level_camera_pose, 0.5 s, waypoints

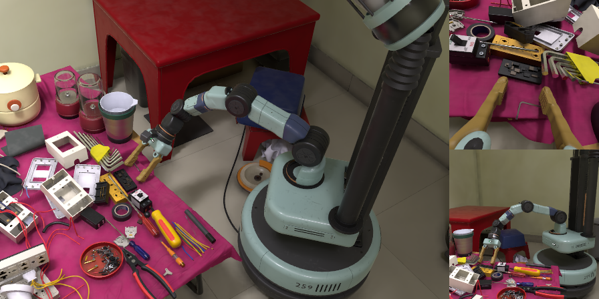R -178 1092 1044, -57 71 -42, -59 0 81, 59. Camera 1391, 5 69 72, 100 -8 0
R455773511443571458441500581059

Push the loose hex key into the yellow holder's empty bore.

R458774513444571458440500580016
